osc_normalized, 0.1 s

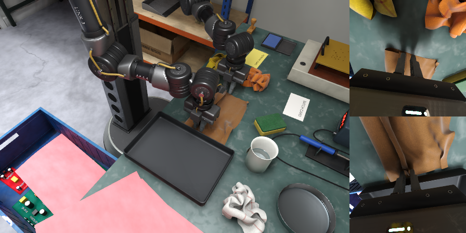R 423 -166 29, 0 0 -100, 100 -1 0, 14. L 425 58 28, 0 0 -100, 100 -1 0, 14. Base. Camera 637 -634 741, -35 51 -79, 83 56 0

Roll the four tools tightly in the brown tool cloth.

[0.019, -0.003, -0.001, 0.000, 0.000, 0.000, 0.70, 0.019, -0.004, -0.001, 0.010, 0.010, 0.001, 0.74, 0.000, 0.000, 0.000]
